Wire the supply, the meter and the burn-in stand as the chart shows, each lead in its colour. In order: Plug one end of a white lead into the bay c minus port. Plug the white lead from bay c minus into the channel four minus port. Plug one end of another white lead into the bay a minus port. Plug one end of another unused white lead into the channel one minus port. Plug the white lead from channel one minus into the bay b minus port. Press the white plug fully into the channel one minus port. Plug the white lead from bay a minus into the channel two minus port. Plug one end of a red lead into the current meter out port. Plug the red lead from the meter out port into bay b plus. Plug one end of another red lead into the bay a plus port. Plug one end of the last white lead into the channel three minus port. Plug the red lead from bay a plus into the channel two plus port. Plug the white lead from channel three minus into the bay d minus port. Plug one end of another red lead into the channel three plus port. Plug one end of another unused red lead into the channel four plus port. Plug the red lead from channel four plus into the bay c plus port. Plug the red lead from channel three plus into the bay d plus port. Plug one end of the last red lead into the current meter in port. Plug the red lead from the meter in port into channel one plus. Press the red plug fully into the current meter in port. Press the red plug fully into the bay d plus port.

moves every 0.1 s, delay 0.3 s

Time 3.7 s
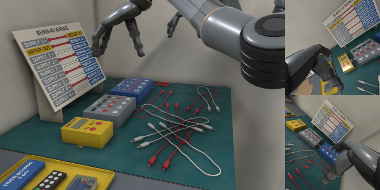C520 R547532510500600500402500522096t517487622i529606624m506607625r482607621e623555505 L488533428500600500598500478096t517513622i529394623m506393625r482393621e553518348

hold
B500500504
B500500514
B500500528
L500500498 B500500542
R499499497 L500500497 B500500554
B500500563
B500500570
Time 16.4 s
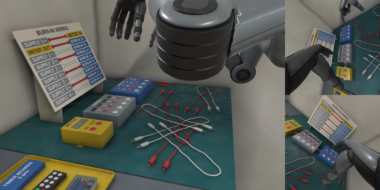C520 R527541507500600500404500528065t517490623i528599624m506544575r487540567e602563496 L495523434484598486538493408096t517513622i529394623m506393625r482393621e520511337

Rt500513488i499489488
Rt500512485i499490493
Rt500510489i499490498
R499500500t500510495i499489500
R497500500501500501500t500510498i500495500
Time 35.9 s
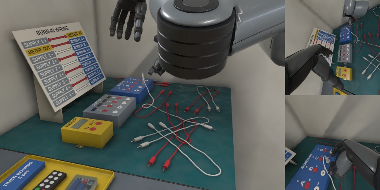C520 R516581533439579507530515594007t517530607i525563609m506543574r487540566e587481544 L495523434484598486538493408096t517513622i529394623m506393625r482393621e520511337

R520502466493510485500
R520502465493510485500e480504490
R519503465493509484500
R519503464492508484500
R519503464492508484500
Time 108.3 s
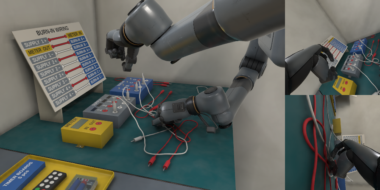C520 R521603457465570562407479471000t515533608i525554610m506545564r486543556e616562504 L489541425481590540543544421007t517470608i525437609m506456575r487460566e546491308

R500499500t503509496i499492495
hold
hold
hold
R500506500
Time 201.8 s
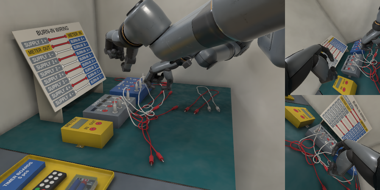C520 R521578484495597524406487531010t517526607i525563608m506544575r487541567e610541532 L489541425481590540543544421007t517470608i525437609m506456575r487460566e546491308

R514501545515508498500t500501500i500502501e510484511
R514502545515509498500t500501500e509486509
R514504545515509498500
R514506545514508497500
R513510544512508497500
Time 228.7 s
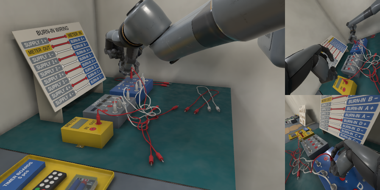C520 R492583534529572437405514473000t516534608i525556609m506545562r486543555e573529526 L489541425481590539543544421007t517470608i525437609m506456575r487460566e546491308

L495498511501497498500
L491497522501495496500
L489496534501493494500e470522522
R500500501499500500500 L492496543500491493500e464526532
L496496550499491493500
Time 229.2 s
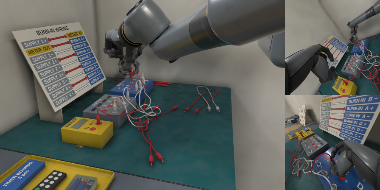C520 R492583534529572437405514473000t516534608i525556609m506545563r486543556e573529526 L488541428482590540546544423007t517470608i525437609m506456575r487460566e541496311

L502497553498492493500
L507497552497494494500
L513498551496495496500
L517499550495495498500e475510556
L522501549493495499500e478504559
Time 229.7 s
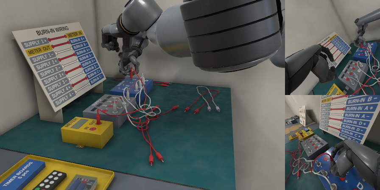C520 R492583534529571436405514473000t516534608i525556609m506545563r486543556e573529526 L485539453488593536562535430007t517470608i525437609m506456575r487460566e522509333

L526501547493495501500
L531502545492496503500
L534502542492496505500
L533502535493496507500
L529503528494497507500e502494547
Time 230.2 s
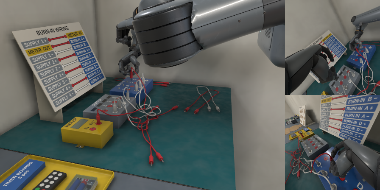C520 R492583534529571436405514473000t516534608i525556609m506545563r486543556e573529526 L496540479488596524569526433007t517470608i525437609m506456575r487460566e512513365

L521502518495498505500
L512501510497498503500
L505501504
L502500501
L501500500
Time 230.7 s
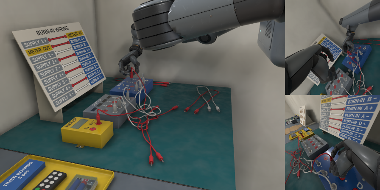C520 R492583534529571436405514473000t516534608i525556609m506545563r486543556e573529526 L510541495476597511571525434007t517470608i525437609m506456575r487460566e512511387

hold
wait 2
R500501499t503510495i499491494
R501504497t503509496i499491495
R501507496i499492495
R501508497t503508496
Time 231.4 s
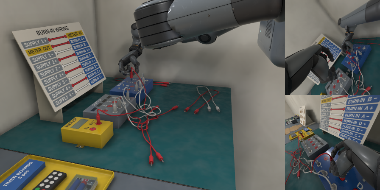C520 R492583534529571436405514473000t516534608i525556609m506545563r486543556e573529526 L511542495476596511571525434007t517470608i525437609m506456575r487460566e512511388

R501508498
R501507498i499493496
R501507498
R500506499
R500505500
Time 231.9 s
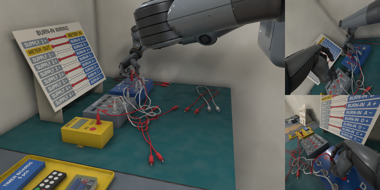C520 R492587532529571436405514473000t516534608i525556609m506545563r486543556e573531525 L511542495476596511571525434007t517470608i525437609m506456575r487460566e512511387

R500504500
R500505500
R500505500t503507497
R500505500
R500504500t502508496
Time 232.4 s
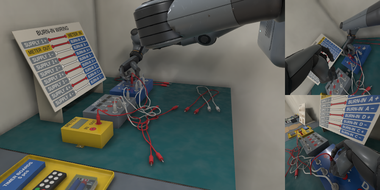C520 R492590532529571436405514473000t516534608i525556609m506545563r486543556e572530524 L511542495476596511571525434007t517470608i525437609m506456575r487460566e512511388

R500503500t502510496i499492495
R500503500t502511495i499490494
Rt503512494i499489493
Rt503514493i499488492
Rt503515493i499487492
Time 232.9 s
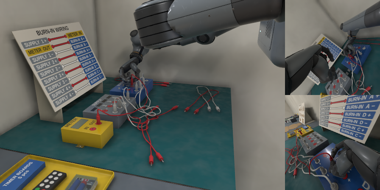C520 R492591532529571436405514473000t517534608i525556609m506545563r486543556e570529523 L511542495476596511571525434007t517470608i525437609m506456575r487460566e512511388

hold
hold
R500500500503500502500t501508497i499493496
R501497500507500504500t501500500i500499500
R502494500512500506500t500499500i500501500
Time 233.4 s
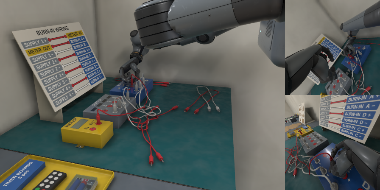C520 R492591532529572436405514472000t517534608i525556609m506545563r486543556e570529523 L511541495476596511571525434007t517470608i525437609m506456575r487460566e512511388

R501491499515500508500t500498500i500502500
R501490498516500508500t500497500i500503500
R502492497517500508500i500503500
R501493498517500509500i500503500m500499502r500499502
R501493498516500509500t501501499m500499505r500499505
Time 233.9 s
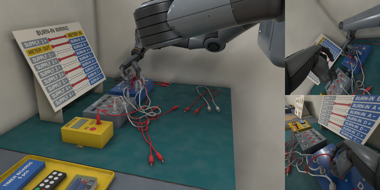C520 R492589533519587454404508475003t516532608i525557610m506545563r486543556e586539526 L511542495476596511571525434007t517470608i525437609m506456575r487460566e512511387

R501495498516500508500i500501499m500500506r500499505
R501497497516500508500m500500506r500499505
R501499497516500508500m500500506r500499505
R501500498515500508500m500499505r500499504
R500500499509500505500r500499503
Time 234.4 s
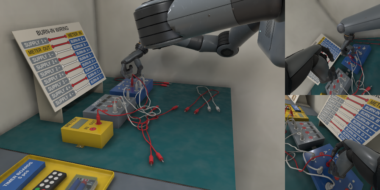C520 R492586533504598483403500476004t517532608i525560609m506544569r487542562e599544527 L511542495476596511571525434007t517470608i525437609m506456575r487460566e512511387

R500500500504500502500
Rm500500501
hold
hold
Rt500503500i500498500
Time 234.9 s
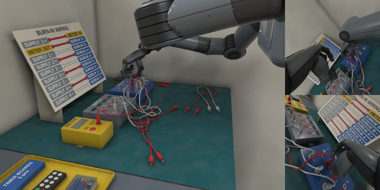C520 R492586533496600498403495476004t517532607i525560609m506543574r487540566e604546526 L511542495476596511571525434007t517470608i525437609m506456575r487460566e512511387

R501499499t501502499i500498499
R502500499t501509496i499492496m500500498r500500498
Rt500503500i500497500m500501500r500500501
Rt501506498i500494498m500500499r500500499
R500500500t502512494i499489494m500500497r500500497
R500503500t501511495i499490494r500500497
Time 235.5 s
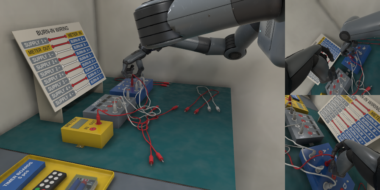C520 R492586533496600498403495476000t518537606i525555607m506544574r487540566e604547526 L511542495476596511571525434007t517470608i525437609m506456575r487460566e512511388

R500506500t501507498i500493497m500500497r500500497
R501509500t501505499i500495498m500500497r500500497
R501511501t501504499m500500497
R501512501t501503499i500496498m500500497r500500497
R501512501t501502499i500497498m500500497
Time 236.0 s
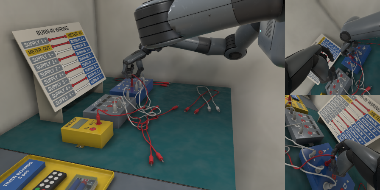C520 R492586533495600498403495476000t517538606i525555608m506544570r487540562e604547526 L511541495476596511571525434007t517470608i525437609m506456575r487460566e512511388

R501513501t501501500i500497499r500501498
R501513501t501502500
R501515501t501504499i500495498r500501500
R501517501t501507498i499492496m500501499r500501500
R501519501t502509498i499490496r500501499
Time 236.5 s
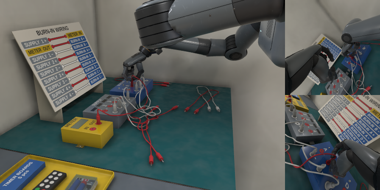C520 R492589533495600498403494476000t517537606i525556608m506544566r487541558e604547526 L511541495476596511571525434007t517470608i525437609m506456575r487460566e512511387

Rt502513496i499487494m500501498
Rt503515494i499485492
Rt503516494r500501499
Ri499484492
Rt502512496i499488494 L496501502
R502515501t501504499i500496498r500499500 L494498497499501499500
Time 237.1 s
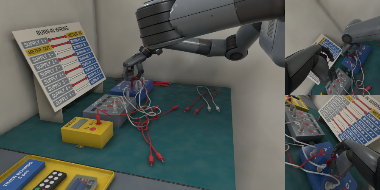C520 R492589533494600498403494476000t517537605i525556607m506545564r486543557e604547525 L512541495476596511571525434007t517470608i525437609m506456575r487460566e512511388

R502511501t500499500i500501500r500499501 L491495490497502497500
R502507501t500498500 L486490479496504494500
R502503500t500497501i500502501 L482484468495507492500
R502500501t500496501i500503501 L480481459495509491500e494484455
R501497501 L481481455495510492500
R499491503t500499500i500503501 L482483453496511494500
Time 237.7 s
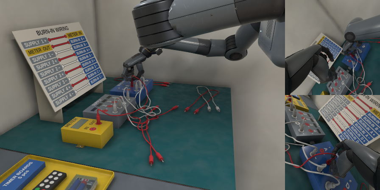C520 R492589533495600498403495476000t517537604i525557606m506545564r487542558e604547526 L508538488482598508569518430007t517470608i525437609m506456575r487460566e510509377

R498485504t500499501i500503501m500499503r500499502 L483487452498512496500
R498480504502500501500t500498502i500502501m500500506r500499505 L483491450499513498500
R500477502503501502500t500497502i500502501m500500506r500499505 L484496449499514500500
R503477497506502503500t500497502i500501501m500500506r500499505 L486501448499514502500
R507480492510502504500i500501501m500499505r500499504 L488505449499515504500e528488448
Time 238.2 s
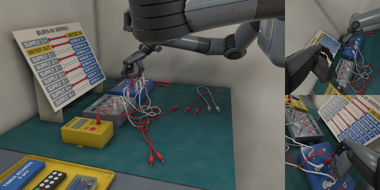C520 R492585534496600498403495476003t517533605i525561607m506544566r487541559e604546527 L498529463494600504555507417007t517470608i525437609m506456575r487460566e513503348

R510485487514504506500m500499504 L490509453499515506500e529486456
R513489483515505507500r500500502 L492510459499513506500e528485463
R514493480515506506500 L495509471499509505500
R514496480515508505500 L496506482499506504500
R513498480515510505500 L498503493
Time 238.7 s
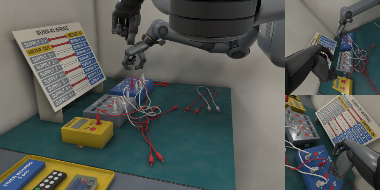C520 R495574531488598516402491480007t517530607i525563609m506544574r487540566e612548526 L492531436489599505530508405007t517470608i525437609m506456575r487460566e528496323

R513500481514511505500 L499501498499501500500
R514502481513513504500
R514504481512514503500
R513505481512514502500
R513507482511515501500
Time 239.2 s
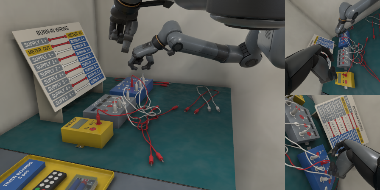C520 R502571522483588544401484494007t517530607i525563609m506544575r487540567e619556517 L490533429485599505522508403007t517470608i525437609m506456575r487460566e531494319

R512509483509517500500
R512510483508517500500
R511511484507517500500
R511512484506518499500
R511513485505518499500
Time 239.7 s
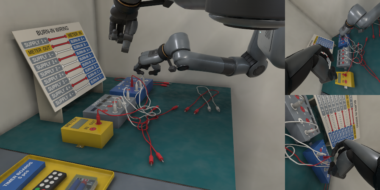C520 R510574512497578562404481519007t517530607i525563609m506544575r487540567e617562505 L490533429485599505522508403007t517470608i525437609m506456575r487460566e531494319

R510514485504518499500
R510517486503519499500
R510518487502518499500
R508518489501515500500
R506517491501512500500
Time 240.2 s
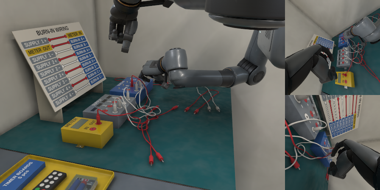C520 R517581504519572567415478548007t517530607i525563609m506544575r487540567e609566492 L490533429485599505522508403007t517470608i525437609m506456575r487460566e531494319

R504514495501508499500
R503510498500505499500
R501505500
hold
R500500499
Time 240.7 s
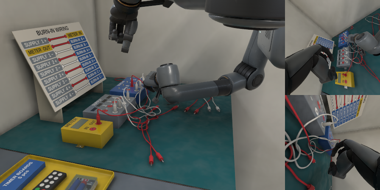C520 R521589499535570563428477565007t517530607i525563609m506544575r487540567e605567484 L490533429485599505522508403007t517470608i525437609m506456575r487460566e531494319

hold
R500500500
hold
R500501500
R500508498
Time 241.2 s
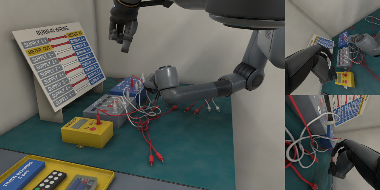C520 R521590498535570562428478566007t517530607i525563609m506544575r487540567e605567484 L490533429485599505522508403007t517470608i525437609m506456575r487460566e531494319

R499515497500499500500
R499523496501498500500
R499527495
R500523497
R500516499
R500510500
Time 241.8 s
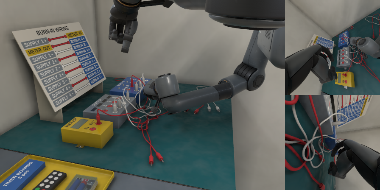C520 R520599497534569563427477565007t517530607i525563609m506544575r487540567e605567483 L490533429485599505522508403007t517470608i525437609m506456575r487460566e531494319

R500506500
hold
hold
R500502500t501502500i500497500
R500504500t501505500i500495500
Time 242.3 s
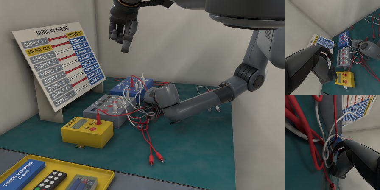C520 R520604496534569563427477565007t516530607i525563609m506544575r487540567e605567482 L490533429485599505522508403007t517470608i525437609m506456575r487460566e531494319

hold
Ri500495500
Ri499495500
Rt500502501i499494500
R502504500t500502500
Rt500498500i499494499
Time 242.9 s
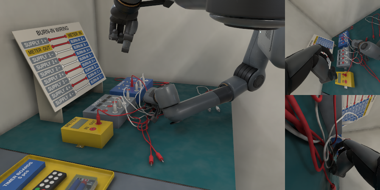C520 R520604496534570563427476565001t517535607i525560609m506544575r487540567e605567482 L490533429485599505522508403007t517470608i525437609m506456575r487460566e531494319

Rt501502498i500495497 L500500501
Rt501508496i499490494m500500498r500500498
Rt502514493i499486491m500500497r500500497
Rt503514493i499485491m500500497
Rt503514493m500500497r500500497
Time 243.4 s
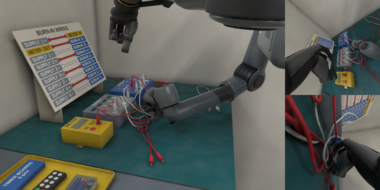C520 R520604496534570563427476565000t517535607i525558609m506544574r487540566e605567482 L490533429485599505522508403007t517470608i525437609m506456575r487460566e531494319

Rm500500497r500500497
Rm500500497r500500497
Rm500500497r500500497
hold
Rm500500497r500501497
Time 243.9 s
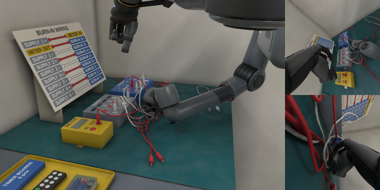C520 R520604496534570563427476565000t516536607i525558609m506544569r487540561e605567482 L491533429485599505522508403007t517470608i525437609m506456575r487460566e531494319

hold
hold
R502500502t504518490i498481488m500501498r500501499
R503496505500499499500t504519489i498481487
R506494512500498499500i499480486r500501499
R510494519500497499500t505516492i499483489m500501499r500501499
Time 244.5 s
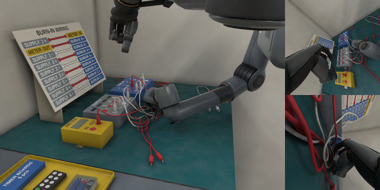C520 R520604496534570563427477565000t516536607i525558609m506544565r487541557e605567482 L490533429485599505522508403007t517470608i525437609m506456575r487460566e531494319

R514497526500496499500t505511495i499488492m500501498r500501499e520496520
R516499530500496499500t505507498i499491495
R516500531499495499500
R515500530499495498500t505508497m500500501
R514500527500496498500t504509496i499489493
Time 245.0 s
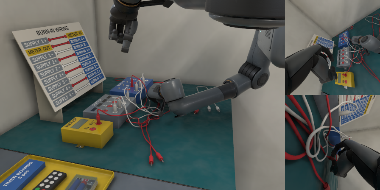C520 R526602508531569565423478560000t514538606i525557609m506546562r486543556e614566490 L490533429485599505522508403007t517470608i525437609m506456575r487460566e531494319

R513501524500496499500i499490493
R509503516t504508496
R504503508500499500500
R501502503i499490494
hold
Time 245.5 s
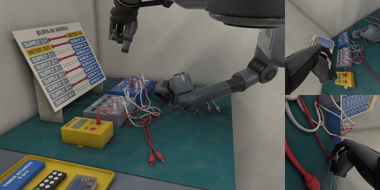C520 R532603521528569566419481555000t514537607i525557610m506546563r486543556e625564498 L490533429485599505522508403007t517470608i525437609m506456575r487460566e531494319

hold
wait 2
R500501499t503507497i500493495
R500502499500500501500t501502499i500497498
Rt500499500i500501500
Rt500498500i500501500
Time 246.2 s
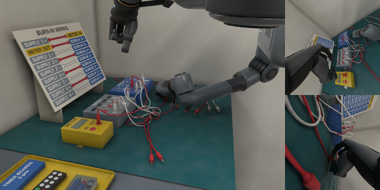C520 R533604522528569566418481555000t515537607i525557610m506546563r486543556e625563499 L490533429485599505522508403007t517470608i525437609m506456575r487460566e531494319

R500499498t500498500i500502500
R499499496t500498500i500502500
R497500494t501495500i501505500m500499502r500499502
R496500494t502496500m500498506r500499505
R498501495i500503499m500498507r500499506
